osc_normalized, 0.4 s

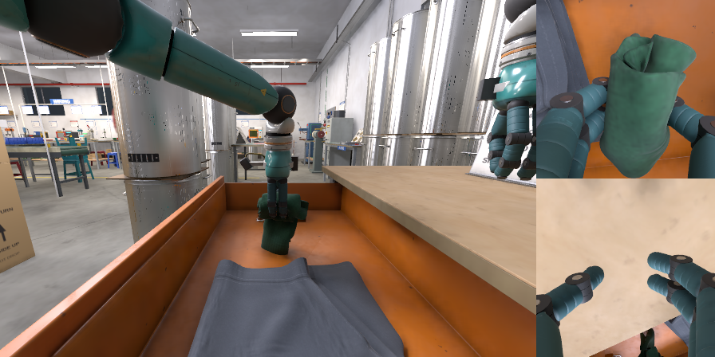R 491 -373 874, -1 -1 -100, -85 53 0, 40, tips 0 -29 145, 12 28 146, -12 28 147. L 619 -25 746, 8 -2 -100, 99 -12 8, 10, tips 0 27 144, 12 -1 146, -12 0 146. Base. Head 0 12. Camera 183 0 919, 98 0 -21, 0 -100 0

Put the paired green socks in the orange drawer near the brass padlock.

[0.000, 0.000, 0.000, 0.000, 0.000, 0.000, 0.38, 0.000, 0.000, 0.000, 0.000, 0.000, 0.000, 0.000, 0.000, 0.000, 0.120, 0.023, -0.082, 0.001, -0.048, 0.025, 0.99, 0.000, 0.000, 0.000, 0.000, 0.000, 0.000, 0.000, 0.000, 0.000, 0.000, 0.000, 0.000, 0.000, 0.000]
